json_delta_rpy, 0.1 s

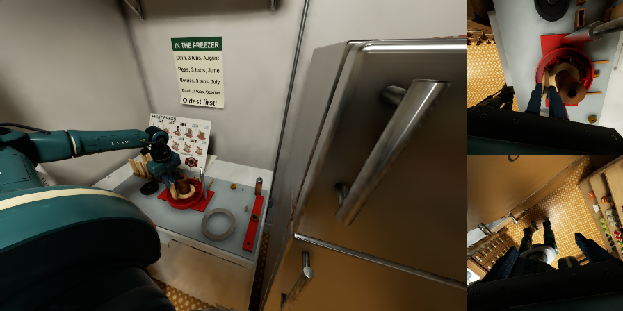R 282 -176 516, 0 1 -100, -9 -100 0, 110. L 346 526 141, 0 0 -100, 100 -3 0, 14. Base. Head 34 34. Camera 103 50 586, 69 47 -55, 56 -83 0

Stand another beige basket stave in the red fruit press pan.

{"left": {"position": {"x": 0.0, "y": 0.1, "z": 1.7}, "grip": 0.21}}
